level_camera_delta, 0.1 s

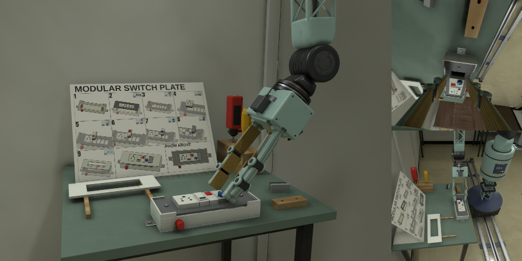R 71 276 748, -59 78 -21, 34 0 -94, 66. Camera 344, 0 20 98, 100 -1 0

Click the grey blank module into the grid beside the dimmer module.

R505487502501506498500
